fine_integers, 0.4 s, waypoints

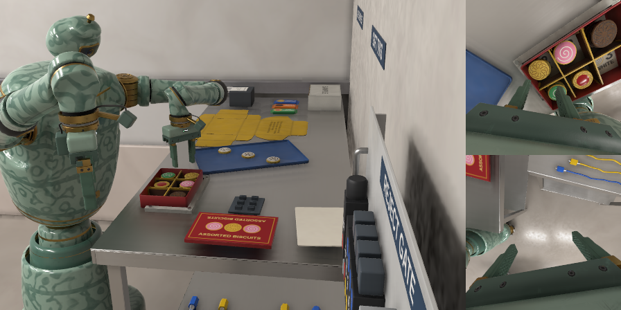R 641 -437 269, 0 1 -100, 71 -70 -1, 110. L 417 155 79, 0 0 -100, -41 -91 0, 50. Base. Camera 1315 -1042 651, -48 80 -35, 86 50 -3
64100,-43740,26857,-28895,-12121,-46,11000,41675,15498,7881,30708,-6630,27,5013,0,0,0

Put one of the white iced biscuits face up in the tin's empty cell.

64106,-43741,26860,-28900,-12124,-47,11000,45033,31233,7789,30670,-6621,19,5013,-12,-3,1
